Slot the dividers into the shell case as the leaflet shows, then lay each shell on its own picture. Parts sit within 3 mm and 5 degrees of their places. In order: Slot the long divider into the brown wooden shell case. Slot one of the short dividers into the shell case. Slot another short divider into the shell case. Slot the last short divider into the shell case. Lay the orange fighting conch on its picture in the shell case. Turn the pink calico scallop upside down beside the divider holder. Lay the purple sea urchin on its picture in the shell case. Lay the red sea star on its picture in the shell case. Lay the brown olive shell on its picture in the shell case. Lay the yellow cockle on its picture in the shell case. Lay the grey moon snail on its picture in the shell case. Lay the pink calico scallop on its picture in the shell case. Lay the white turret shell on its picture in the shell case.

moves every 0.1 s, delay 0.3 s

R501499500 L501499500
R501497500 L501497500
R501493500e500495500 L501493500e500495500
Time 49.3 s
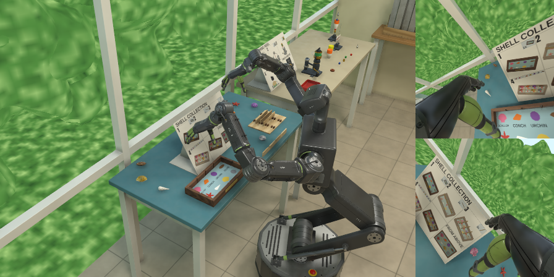C535 R541773751500600500403500525096t515488623i521606624m504606625r487607622l472604602e615766785 L498785645500600500597501476096t515512623i521394624m504394625r487393622l472396602e556779585

R501488499e500489500 L501488500e500489499
R502483499e500483501 L501483499e500484499
R502479500e500480500 L501479499e500480500
R501475500e499478498 L501474500e500477502
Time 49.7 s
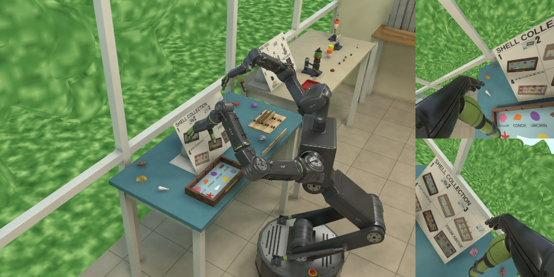C535 R541772751500600500403500524096t515488623i521606624m504606625r487607622l472604602e615765785 L498783645500600500597500476096t515512623i521394624m504394625r487393622l472396602e556778586

R501474500e499478497 L501473500e500477503
R501478500e499480499 L502478500e500480501
R501480500e499481500 L502481500e499482500
R501479500e500480500 L501479500e499481500
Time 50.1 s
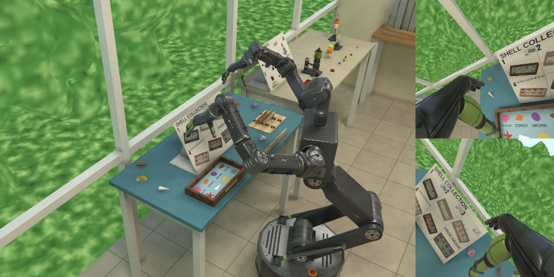C535 R541762750500600500403500524096t515488623i521606624m504606625r487607622l472604602e615757784 L498774645500600500597500476096t515512623i521394624m504394625r487393622l472396602e556770586

R501478499e500479500 L501478500e500479500
R502478499e500479500 L501478500e500479500
R502478500e499480500 L501478499e500479500
R501479500e500481500 L501479499e500480500
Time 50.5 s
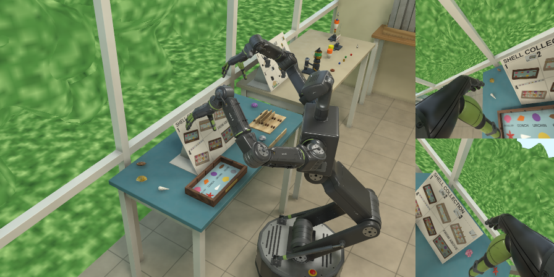C535 R541753751500600500403500524096t515488623i521606624m504606625r487607622l472604602e615748784 L498765645500600500597500476096t515512623i521394624m504394625r487393622l472396602e556761586

R501480500e500481500 L502479500e500481500
R501481500e500481500 L502480500e499481500
R501478500e499480500 L501479500e499480501
R502478499e499480500 L501479500e499480500
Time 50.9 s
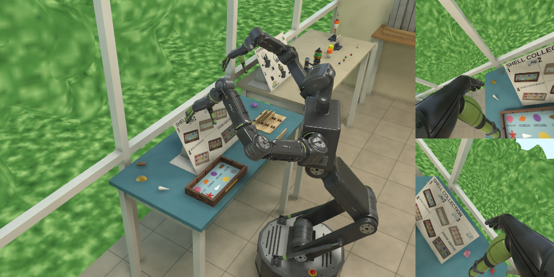C535 R541744751500600500403500524096t515488623i521606624m504606625r487607622l472604602e615739784 L498756645500600500597500476096t515512623i521394624m504394625r487393622l472396602e556751586

R502478499e500479500 L501477500e500479501
R501479500e500480500 L501478499e500480500
R501479500e499480500 L502479499e500480500
R501480500e499480500 L502480500e500480500
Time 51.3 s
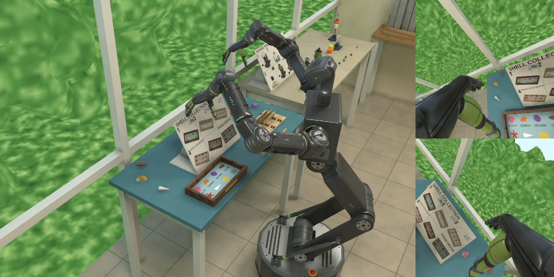C535 R541735750500600500403500524096t515488623i521606624m504606625r487607622l472604602e615730784 L498747645500600500597500476096t515512623i521394624m504394625r487393622l472396602e556743586

R502482500e500482501 L501482500e500482499
R502487500e500485502 L501487500e499485498
R501492499e500491501 L501492500
hold
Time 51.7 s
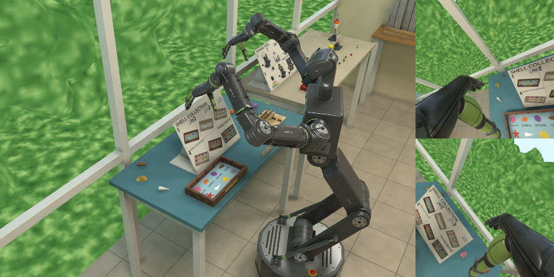C535 R541726751500600500403500525096t515488623i521606624m504606625r487607622l472604602e615721784 L498738645500600500597500476096t515512623i521394624m504394625r487393622l472396602e556733586

L502499499
R502498500
hold
hold
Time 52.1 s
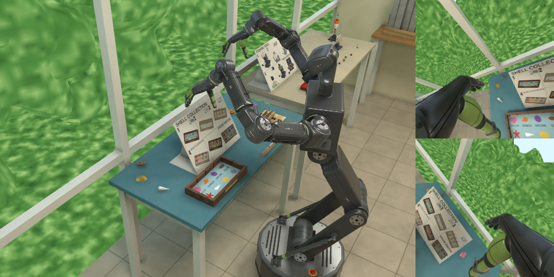C535 R541724751500600500403500525096t515488623i521606624m504606625r487607622l472604602e615716785 L498735645500600500597500476096t515512623i521394624m504394625r487393622l472396602e556729585

B499498500
B494490500
B487479500
B481468500
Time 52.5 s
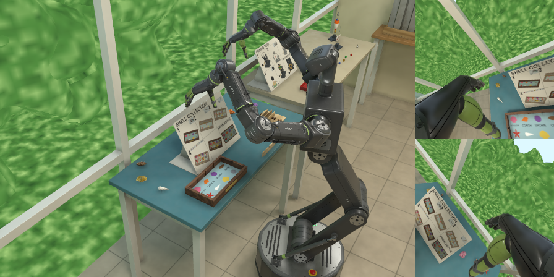C535 R541724751500600500403500525096t515488623i521606624m504606625r487607622l472604602e615716785 L498735645500600500597500476096t515512623i521394624m504394625r487393622l472396602e556729585

B476458500
B472451500
B469448500
B469448500
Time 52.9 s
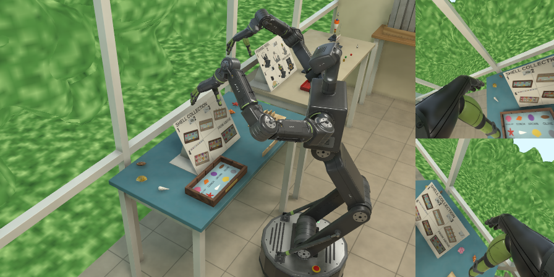C535 R549723758500600501403500525096t515488623i521606624m504606625r487607622l472604602e623717792 L506736653500600501597500476096t515512623i521394624m504394625r487393622l472396602e563729592

B471451500
B474456500
B478463500
B483472500
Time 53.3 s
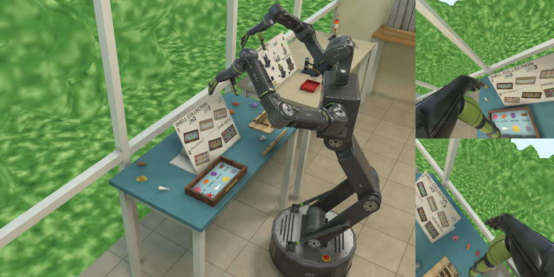C535 R569723779499600500403499524096t515488623i521606624m504606625r487607622l472604602e640716810 L526735673499600500597501476096t515512623i521394624m504394625r487393622l472396602e581729611

B490483500
hold
hold
hold
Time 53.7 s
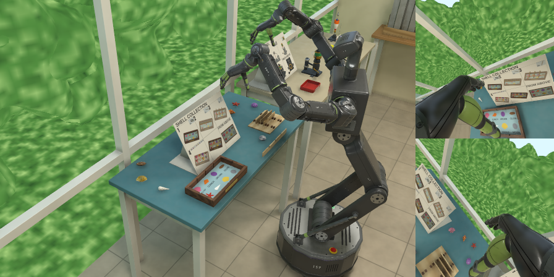C535 R581724792499600500403500525096t515488623i521606624m504606625r487607622l472604602e653716824 L538735686499600500597501476096t515512623i521394624m504394625r487393622l472396602e594729624

hold
hold
hold
hold
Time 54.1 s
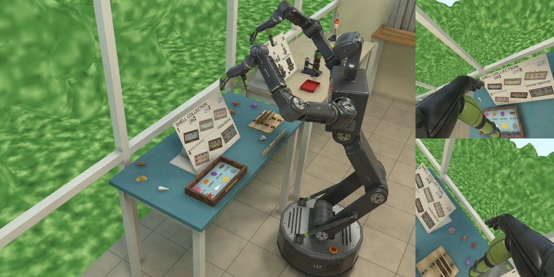C535 R579724790500600501403500524096t515488623i521606624m504606625r487607622l472604602e654716825 L536736684500600500597500477096t515512623i521394624m504394625r487393622l472396602e595730625

hold
hold
hold
hold
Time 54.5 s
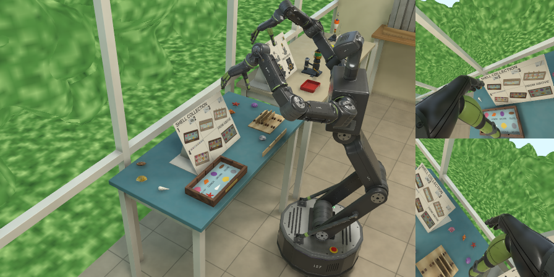C535 R581723792499600500403499525096t515488623i521606624m504606625r487607622l472604602e655716825 L538735686499600500597501476096t515512623i521394624m504394625r487393622l472396602e595729626

Lr500504501
Li501500500m501500500r500524499l501512505
Li502500500m502500500r501558481l504543504
Lr502560455l507563481
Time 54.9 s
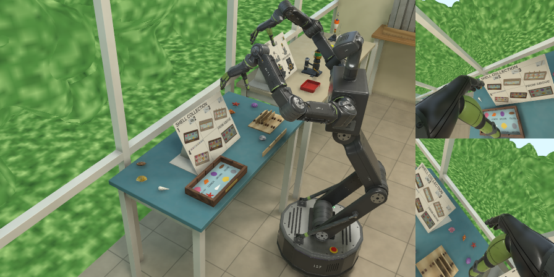C535 R581724791500600500403500524096t515488623i521606624m504606625r487607622l472604602e655716825 L537735685500600500597500476096t515512623i521394624m504394625r487393622l472396602e595729626

Li502500500r503539449l506551456
Ll503523456
Lr501501488
Ll500499494
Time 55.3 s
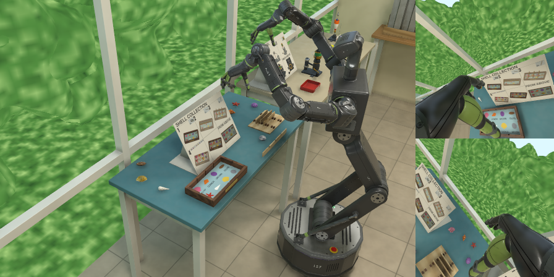C535 R581723791500600500403500524096t515488623i521606624m504606625r487607622l472604602e655716825 L538735685500600500597500476096t515512623i523395624m506394625r489456592l477451597e595729626

L503500501t500492501i500511501m500508500r500499496l500499497
L506505503500501500500t500488501i500515501m500512500
L510512505t500486501i500513500m500512500
L515521510500502500500t500488500i500511500m500512500
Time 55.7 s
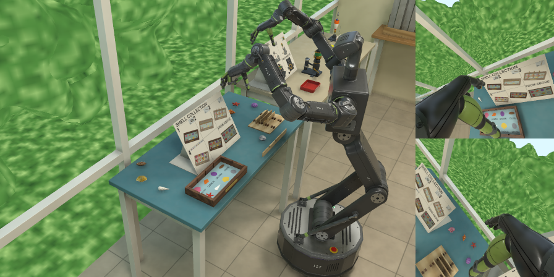C535 R581723791500600500403500525096t515488623i521606624m504606625r487607622l472604602e655716825 L538735686500600500597500476096t515512623i524395624m506394625r490460570l479462562e595729626

L521529514500504500500t500487500i500512500m500512500
L524534516500504500500t500487500i500513500m500512500
L526537517500504500500t500488500i500512500m500512500
L527538518500504499500t500489500i500512500m500512500
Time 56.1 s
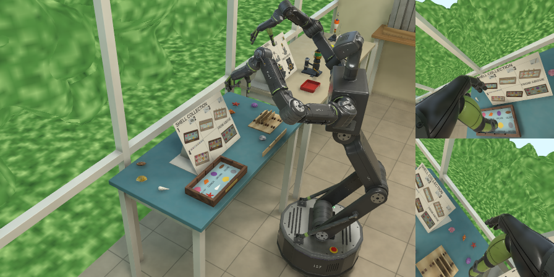C535 R581723791500600500403500524096t515488623i521606624m504606625r487607622l472604602e655716825 L543743689499600500596501474070t515496624i524413625m506410625r490459566l478461560e595732624

L527538518501504499500t500491500i500511500m500512500e499513496
L527538518500504500500t500491500i500505500m500512500
L527538518500505500500t500492500i500504500m500505500
L527539519500505499500t500497500m500504500
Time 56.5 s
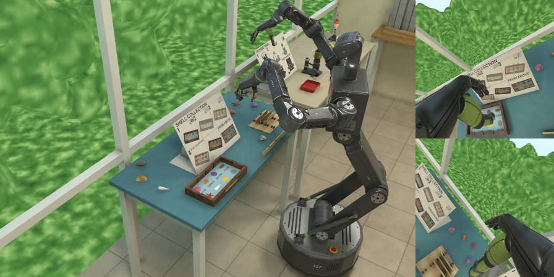C535 R581723791500600500403500524096t515488623i521606624m504606625r487607622l472604602e655716825 L554759697499600500595500468039t515481624i524429626m506425625r490459566l478461560e595740620

L527538518500504499500t500497500
L527538518501504500500t500496499i500503499m500504499l501500499
L526538518501505500500t500499500i500501500m500501500e494515509
L527538518500505500500t500499500e493514512
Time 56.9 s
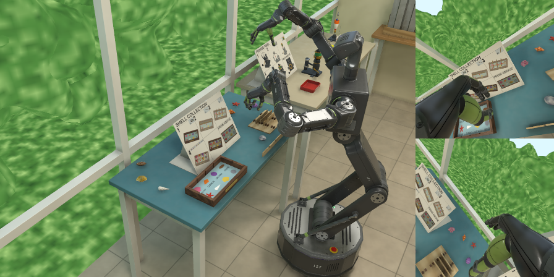C535 R581723791500600500403500524096t515488623i521606624m504606625r487607622l472604602e655716825 L565777705500600500592500461025t515474624i524434626m506433625r490459566l478461560e593746621

L527538518500504500500i500499500
L527538518500504500500
L526537518500504500500
L526538518500504500500
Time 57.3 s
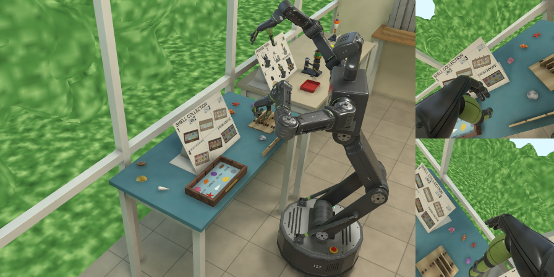C535 R581724791500600500403500524096t515488623i521606624m504606625r487607622l472604602e655717825 L576795714499600500589501455022t515472624i524435625m506435625r490459566l479461559e590753625

L526538518500505500500
L526538517500505500500
L526537517501504500500e499526523
L523535515501503500500e501524521
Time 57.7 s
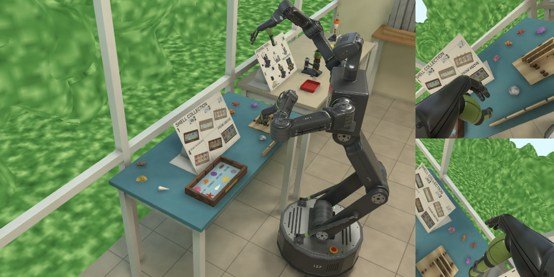C535 R581723791500600500403500524096t515488623i521606624m504606625r487607622l472604602e654717825 L588812722499600500586500449022t515472624i524435625m506435625r490459566l479461559e587762634

L517531511500503500500e502521516
R501500499 L511525506e502517509
L506516503
L503510501
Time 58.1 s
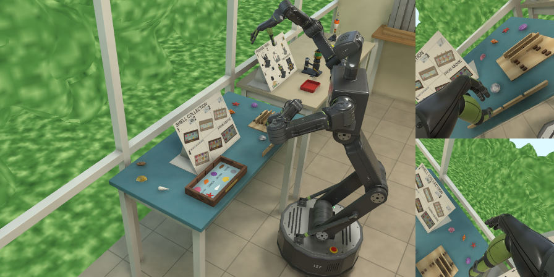C535 R581723791500600500403500525096t515488623i521606624m504606625r487607622l472604602e655716825 L598828729500600500583500444022t515472624i524435625m506435625r490459566l479461559e586774645

L502505499
hold
hold
hold
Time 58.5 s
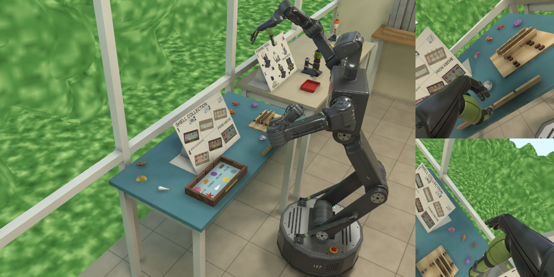C535 R581723791500600500403500525096t515488623i521606624m504606625r487607622l472604602e655716825 L600835731500600500583500444022t515472624i524435625m506435625r490459566l479461559e587780648

hold
hold
L501498499
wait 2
L500508499
L499517499501501500500
L499521499
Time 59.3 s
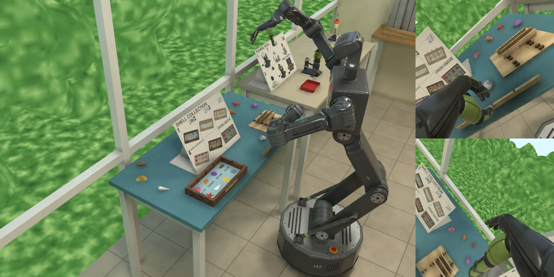C535 R581723791500600500403500524096t515488623i521606624m504606625r487607622l472604602e655716825 L600835731500600500583500444022t515472624i524435625m506435625r490459566l479461559e587780648

L500521498
L500516499e502506501
L501509499
L500503499
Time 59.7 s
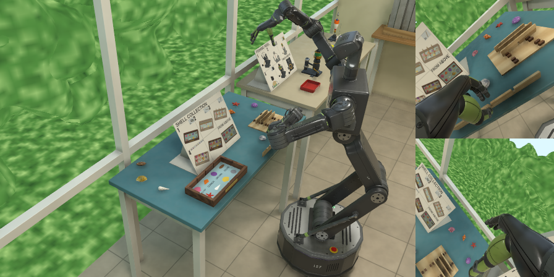C535 R581723791500600500403500524096t515488623i521606624m504606625r487607622l472604602e655716825 L599842731500600500582500443022t515472624i524435625m506435625r490459566l479461559e588783646

hold
hold
hold
L501499500
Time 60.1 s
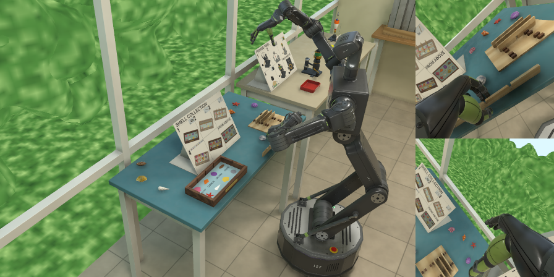C535 R581723791500600500403500524096t515488623i521606624m504606625r487607622l472604602e655716825 L599847730500600500582501443022t515472624i524435625m506435625r490459566l479461559e589785646

L501500500
L501501499
L501502499
L501502499
L501502499
L501502499
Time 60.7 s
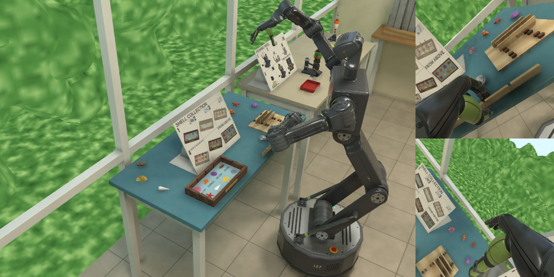C535 R581723791500600500403500524096t515488623i521606624m504606625r487607622l472604602e655716825 L599847730500600500582501443022t515472624i524435625m506435625r490459566l479461559e589786646

L501499499
Lm501499500
hold
hold
hold
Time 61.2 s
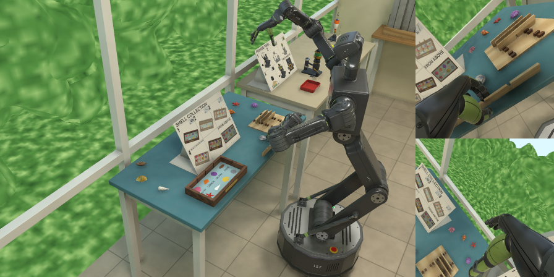C535 R581723791500600500403500524096t515488623i521606624m504606625r487607622l472604602e655716825 L599848730500600500582500443022t515471624i524435625m506435625r490459566l479461559e589786646

hold
L501495500t500495500i500504500m500505500
L501492500
L500493500t500495500i500504500m500505500
L500497499t500496500i500504500m500505500
Lt500496500i500504500m500505500
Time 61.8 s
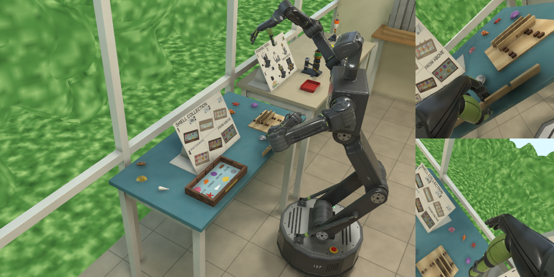C535 R581723791500600500403500524096t515488623i521606624m504606625r487607622l472604602e655716825 L599847731500600501582501443018t515469624i524437625m507436625r490459566l479461559e589786646

Lt500496500i500504500m500505500
Lt500496500i500504500m500506500
Lt500496500i500504500m500506500
Lt499500500i500505500m499501500
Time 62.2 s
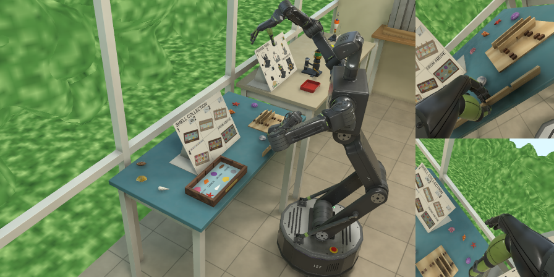C535 R581723791500600500403500524096t515488623i521606624m504606625r487607622l472604602e655716825 L599846731500600501582501443007t515464624i524442625m507443625r490459566l479461559e589785647

Li500505500
Lt500495499i499500500m499504499
Lt501490497i499501499m500506498r500500498l500500499
Lt501489497r500500497l500500497
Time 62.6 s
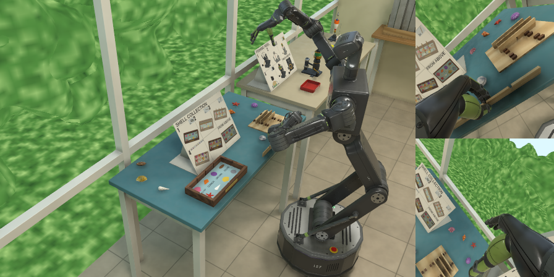C535 R581723791500600500403500524096t515488623i521606624m504606625r487607622l472604602e655716825 L599846731500600501582501443003t515463625i524446626m506446626r490459566l479461559e589785646

Li499503498m500506497
Lr500500497
Lr500500497l500500498
Ll500499498
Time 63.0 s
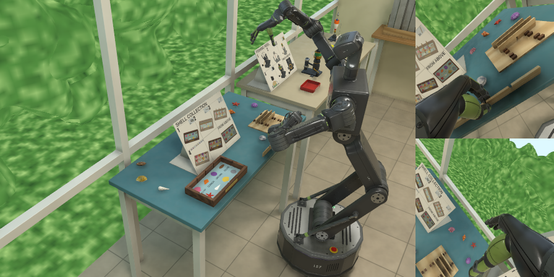C535 R581723791500600500403500524096t515488623i521606624m504606625r487607622l472604602e655716825 L599846731500600500582501443001t515462625i524446625m507446626r490460564l479461557e589785646

Lr500500497l500499498
L501498499
L501490499i500502500r500499498l500499498
L500480499
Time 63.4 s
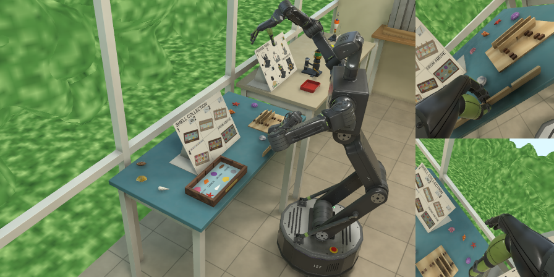C535 R581723791500600500403500524096t515488623i521606624m504606625r487607622l472604602e655716825 L599846731500600500582501443001t515462625i523446625m507447626r490460560l479460555e589785646

L500469499
L499462498i499504498m499506497r499499499e493477500
L489465488
L478474476
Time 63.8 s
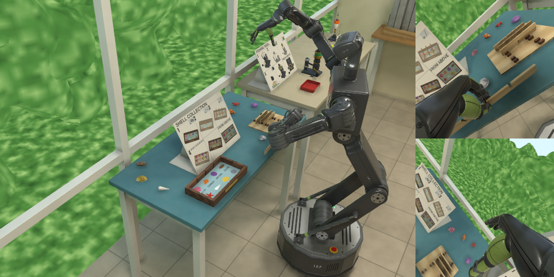C535 R581724791500600500403500524096t515488623i521606624m504606625r487607622l472604602e655716825 L599840731500600501582501443001t516462625i524445626m507447626r491459558l478459553e588784646

L468486465
L462494459500500499500
L459498457e520482450
L459499457i500503499
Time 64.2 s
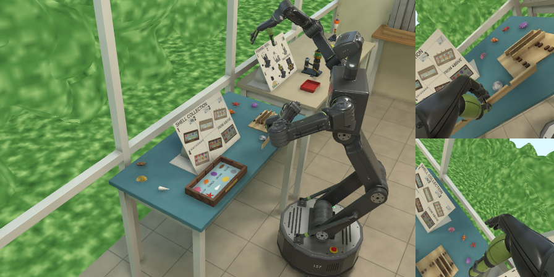C535 R581724792500600500403500525096t515488623i521606624m504606625r487607622l472604602e655716825 L592827724500600501582501443000t516462625i523446625m506447626r490458558l478459553e587774639

L459499457
L459499458
L459499458
L459499458499500500500
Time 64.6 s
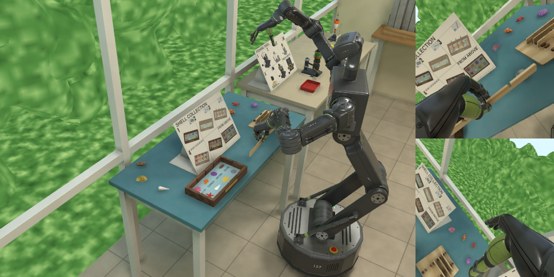C535 R581723791500600500403500524096t515488623i521606624m504606625r487607622l472604602e655717825 L574827705501600500582500443000t516462625i524446625m506447626r490458558l478459553e596767617

L459499458e512491487
L459499458500500500500
L459499458
L460499458500500500500
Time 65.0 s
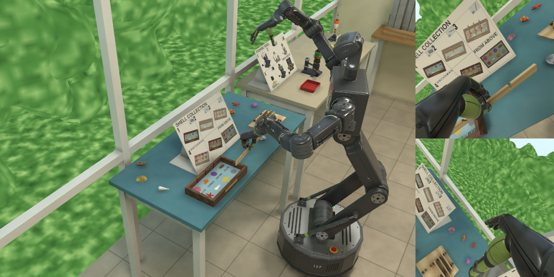C535 R581723791500600500403500524096t515488623i521606624m504606625r487607622l472604602e655717825 L555826686501600500582499443000t516462625i524446625m506447626r490458558l478459553e605763604

L459498458
L459498458
L461500460499500500500
L464502463
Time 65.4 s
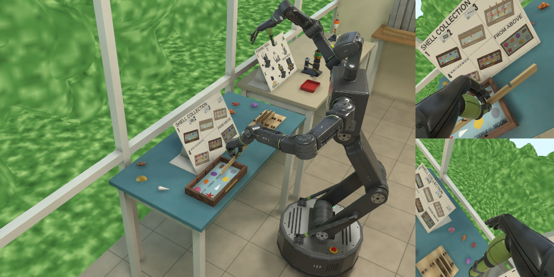C535 R581723791500600500403500525096t515488623i521606624m504606625r487607622l472604602e655717825 L537826667502600500582499443000t516462625i524446625m506447626r490458558l478459553e608761601

L472506472e487505513
L482509481
L491508490
L498506497
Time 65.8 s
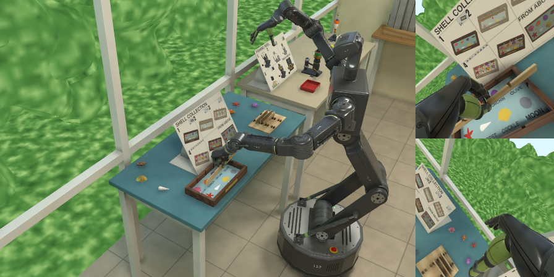C535 R581723791500600500403500525096t515488623i521606624m504606625r487607622l472604602e655717825 L520827650503600500582498443000t516462625i524446625m506447626r490458558l478459553e605763604

hold
L501499500500500500500t499491497i499502500m499507497
hold
hold
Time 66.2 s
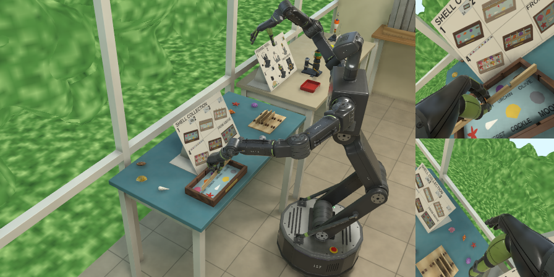C535 R581723791500600500403500524096t515488623i521606624m504606625r487607622l472604602e655717825 L516831646502600499582498443000t516462625i524446625m506447626r490458558l478459553e603765607

hold
hold
L502498501
L502498502
hold
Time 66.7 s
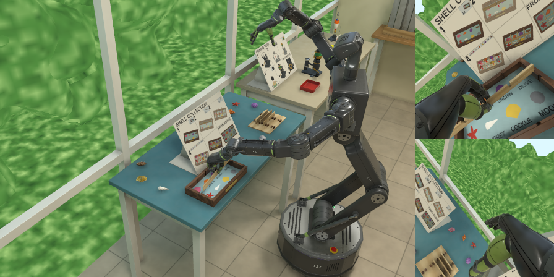C535 R581723791500600500403500524096t515488623i521606624m504606625r487607622l472604602e655717825 L516831646502600499582498443001t515462625i524445626m506448626r490458558l478459553e603765607

hold
hold
L501499501500502500500
L501500500501503500500
L502501500502503500500
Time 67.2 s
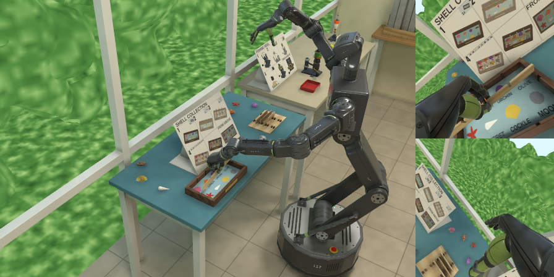C535 R581723791500600500403500524096t515488623i521606624m504606625r487607622l472604602e655717825 L516831647502600499582498443001t515462625i524445626m506448626r490458558l478459553e603765607

L502501500502503500500
L501501500501504500500
L501501501501504500500
L501501501501504500500
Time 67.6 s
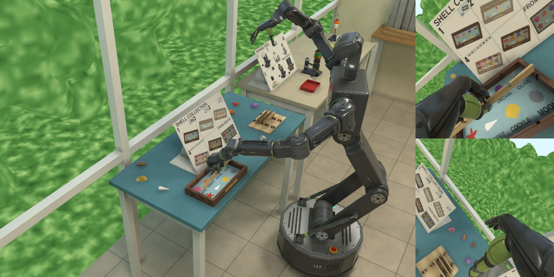C535 R581723791500600500403500524096t515488623i521606624m504606625r487607622l472604602e655717825 L516832647503600501580498440001t515462625i524445626m506448626r490458558l478459553e603766607

L501501500501503500500
L501500500501502500500
L501499500501502500500
L501499500
